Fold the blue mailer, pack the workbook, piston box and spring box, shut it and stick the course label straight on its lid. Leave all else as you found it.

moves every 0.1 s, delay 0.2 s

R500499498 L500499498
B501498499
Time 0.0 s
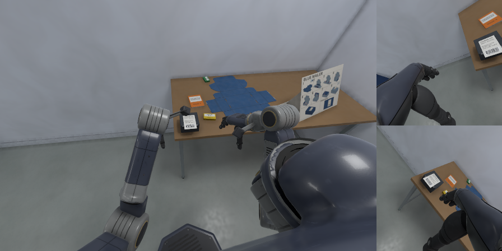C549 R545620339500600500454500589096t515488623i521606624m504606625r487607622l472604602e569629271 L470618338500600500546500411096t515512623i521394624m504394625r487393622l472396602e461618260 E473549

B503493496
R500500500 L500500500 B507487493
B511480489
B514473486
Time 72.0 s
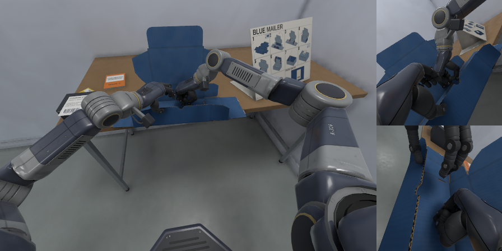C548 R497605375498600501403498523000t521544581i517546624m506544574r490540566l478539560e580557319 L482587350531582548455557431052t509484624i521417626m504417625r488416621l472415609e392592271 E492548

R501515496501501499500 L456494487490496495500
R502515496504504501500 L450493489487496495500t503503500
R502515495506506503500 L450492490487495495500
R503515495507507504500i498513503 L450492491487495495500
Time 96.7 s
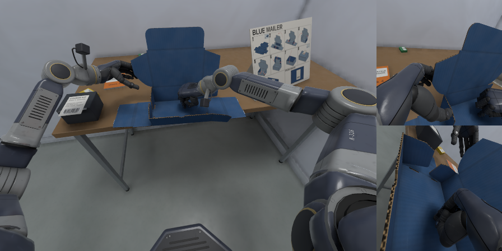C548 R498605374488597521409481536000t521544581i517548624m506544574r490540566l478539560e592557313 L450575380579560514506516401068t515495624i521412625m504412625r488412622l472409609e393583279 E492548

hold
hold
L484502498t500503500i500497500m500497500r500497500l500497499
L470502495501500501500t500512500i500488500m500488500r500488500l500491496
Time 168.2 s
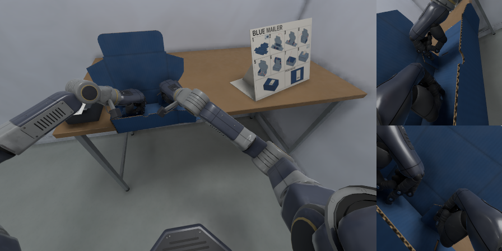C548 R474599381472581552448442563000t521544580i517547624m506544574r490540566l478538560e567604308 L451606366504597523427519434000t521456581i517451625m506456574r490460566l478462560e386567274 E492548

Li498488502
Ri499503501
hold
Li498488502
R501502502 Li498487502
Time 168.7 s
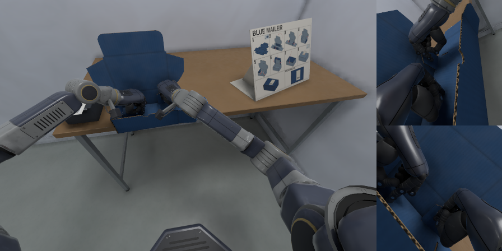C548 R474599381473581553448442562000t521544580i517547624m506544574r490540566l478538560e567604308 L451606365504597523427519434000t521456581i517451625m506456574r490460566l478462560e386567274 E492548

hold
hold
hold
hold
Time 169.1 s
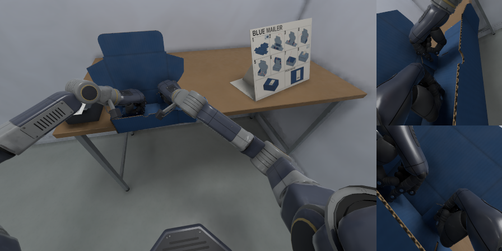C548 R474599382473581553448442563000t521544580i517549625m506544574r490540566l478538560e567604308 L451606365504597523427519434000t521456581i517451625m506456574r490460566l478462560e386567274 E492548

hold
hold
Ri500501500
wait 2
Ri499503501
Ri499504501
Ri499503501
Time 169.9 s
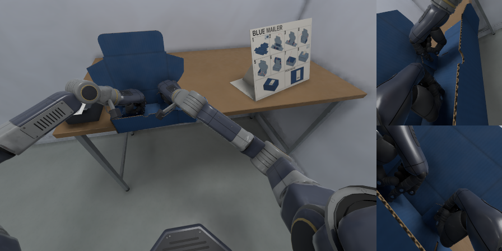C548 R474599382473581553448442563000t521544580i517549625m506544574r490540566l478538560e567604308 L451606365504597523427519434000t521456581i517451625m506456574r490460566l478462560e386567274 E492548

hold
Ri499503501
Ri500501500
Ri499500500
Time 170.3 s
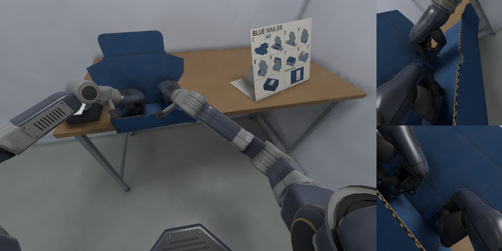C548 R474599382473581553448442563000t521544580i517551625m506544574r490540566l478538560e567604308 L451606365504597523427519434000t521456581i517451625m506456574r490460566l478462560e386567274 E492548

Ri500499500
hold
Ri500498499
Ri501496499
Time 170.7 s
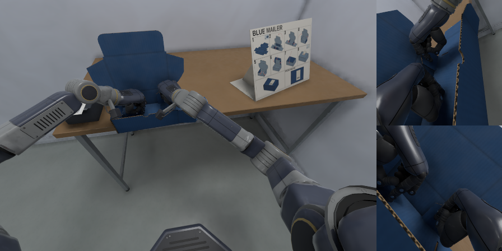C548 R474599382473581553448442563000t521544580i517549625m506544574r490540566l478538560e567604308 L451606365504597523427519434000t521456581i517451625m506456574r490460566l478462560e386567274 E492548

hold
Ri501496499
Ri500499499
Ri499501500
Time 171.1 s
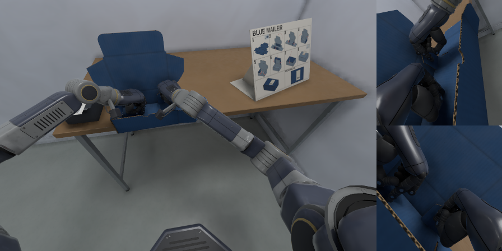C548 R474599382473581553448442562000t521544580i518545624m506544574r490540566l478538560e567604308 L451606365504597523427519434000t521456581i517451625m506456574r490460566l478462560e386567274 E492548

Ri499500500
Ri499504501
hold
Ri499502500
hold
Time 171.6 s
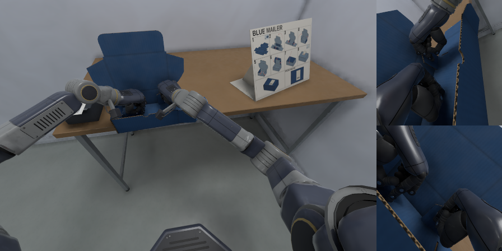C548 R474599382473581553448442563000t521544580i518545623m506544574r490540566l478538560e567604308 L451606365504597523427519434000t521456581i517451625m506456574r490460566l478462560e386567274 E492548

Ri499502501
Ri499506502
hold
Ri499504501
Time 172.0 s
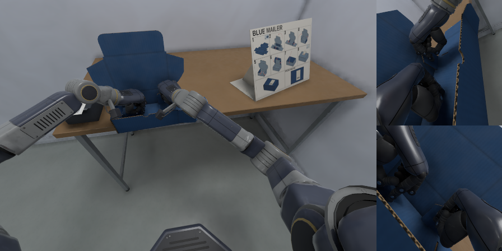C548 R474599382473581553448442562000t521544580i518545623m506544574r490540566l478538560e567604308 L451606365504597523427519434000t521456581i517451625m506456574r490460566l478462560e386567274 E492548

Ri499503501
Ri499503501
R504500500496500504500i499504501
R508500499490500509500
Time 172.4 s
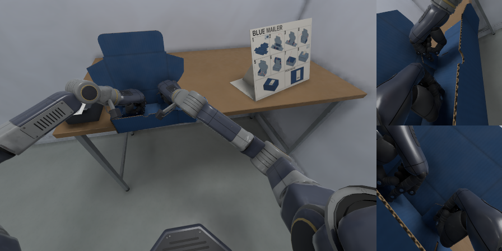C548 R474599382473581553448442562000t521544580i517547624m506544574r490540566l478538560e567604308 L451606365504597523427519434000t521456581i517451625m506456574r490460566l478462560e386567274 E492548

R511500498487501512500e510501496
R511500497487501512500i499504501
R511501497487501512500
R510501497486501512500
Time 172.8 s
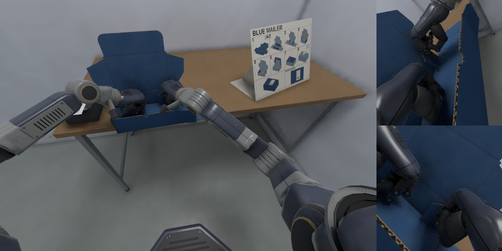C548 R477599380460583539458446573000t521544580i517547624m506544574r490540566l478538560e571605306 L451606365504597523427519434000t521456581i517451625m506456574r490460566l478462560e386567274 E492548

R513503499486501512500i499503501
R517504501485501511500i500501501
R521504502485501509500
R523504502485502508500i500499500
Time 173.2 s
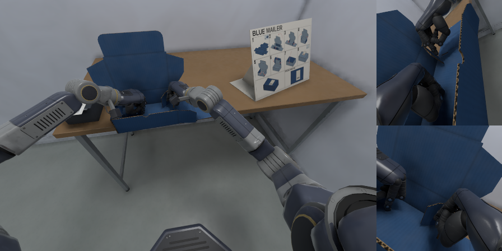C548 R482600379446581521468456584000t521544580i517549625m506544574r490540566l478538560e574607303 L451606365504597523427519434000t521456581i517451625m506456574r490460566l478462560e386567274 E492548

R530503496493502504500e516505488
R540500487505501499500e523512475
R545499480512501495500e523518465
R545499477514502493500e519520460
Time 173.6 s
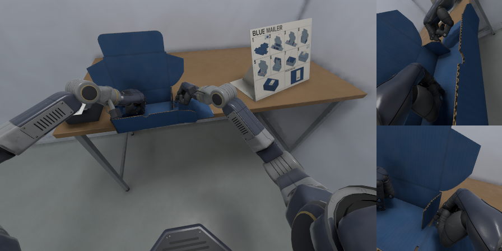C548 R496601376441579516473462588000t521544580i517548625m506544574r490540566l478538560e581610296 L451606365504597523427519434000t521456581i517451625m506456574r490460566l478462560e386567274 E492548

R537501474515501493500e512522457
R525502471516500494500e502525453
R516503469517501494500e491527449
R511504466517501494500e481527444
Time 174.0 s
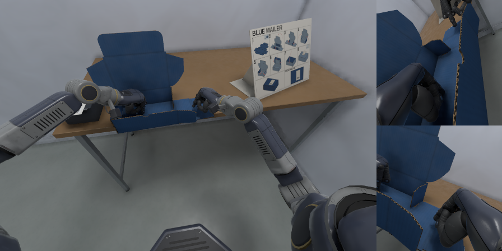C548 R511601367448579533471447580000t521544580i517548625m506544574r490540566l478538560e586620277 L451606366504597523427519434000t521456581i517451625m506456574r490460566l478462560e385567275 E492548

R504503469515500495500 Li498486503
R496502474512500496500 Li498487502
R486502482507500497500 Li498486503
R478501489 Li498487502
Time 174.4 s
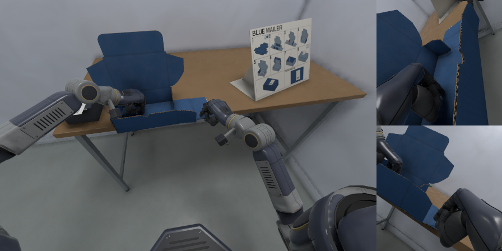C548 R515601352455571554467431564000t521544580i517548625m506544574r490540566l478538560e574631254 L451606366504597523427519434000t521456581i517450625m506456574r490460566l478462560e386567275 E492548

R478501498498501501500
R483501507495503504500
R490502516491504506500
R496501523488505508500
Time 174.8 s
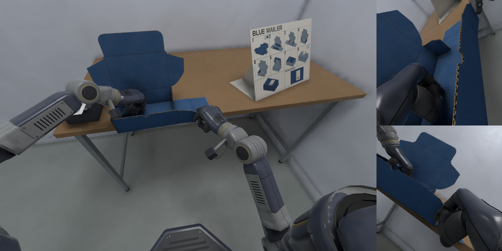C548 R506601351455571554470431566000t521544580i517548624m506544574r490540566l478538560e569632255 L451606366504597523427519434000t521456581i517450625m506456574r490460566l478462560e386567275 E492548

R496500525486504509500
R493500524484502508500i500501500
R489499521483500505500
R486499518483499503500i499503501
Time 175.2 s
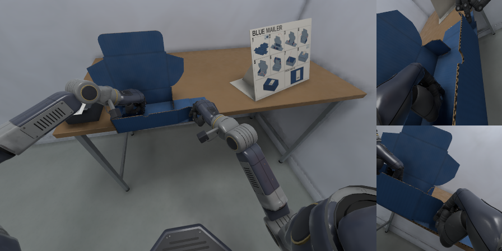C548 R504602359450575543480441579000t521544580i518546624m506544574r490540566l478538560e576627273 L451606366504597523427519434000t521456581i517450625m506456574r490460566l478462560e386567275 E492548

R483499514483498502500i499504502
R481499510483496501500i499504502
R480498507484495499500
R479497504485494497500e495471535
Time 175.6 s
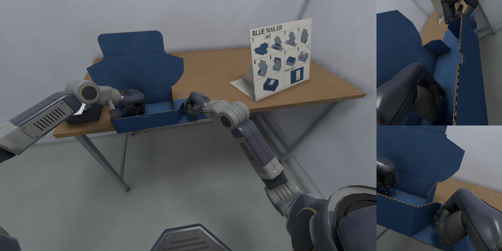C548 R496601365446581520480464591000t521544580i517547624m506544574r490540566l478538560e577616292 L451606366504597523427519434000t521456581i517450625m506456574r490460566l478462560e386567275 E492548

R477496498486492495500i500501500e493470533
R476495493488491493500
R480495491490492490500i500501500
R486497491492493486500i499503501
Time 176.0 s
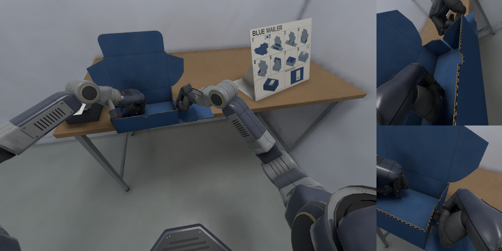C548 R487600364450586496468487594000t521544580i517549625m506544574r490540566l478538560e573603307 L451606365504597523427519434000t521456581i517451625m506456574r490460566l478462560e386567274 E492548

R490499491494493484500i500499500
R491499491494494484500
R491500491494494484500
R491500491494494484500
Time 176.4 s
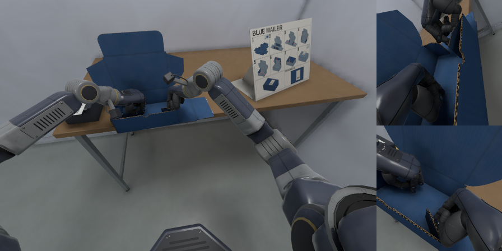C548 R481599359473594479457508590000t521544580i517549625m506544574r490540566l478538560e566591316 L451606365504597523427519434000t521456581i517451625m506456574r490460566l478462560e386567274 E492548

R494500493496496489500i500499500 Li498486503
hold
R501501500500500499500
Li499488502
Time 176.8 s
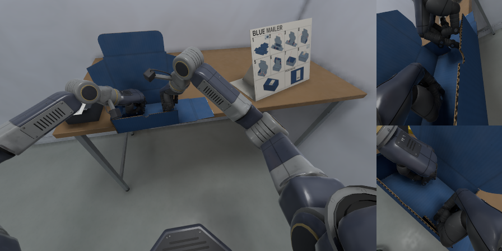C548 R479599356490595472454521586000t521544580i517548624m506544574r490540566l478538560e559583320 L451606365504597523427519434000t521456581i517450625m506456574r490460566l478462560e386567274 E492548

hold
hold
hold
Li498487502
hold
Rt500499501
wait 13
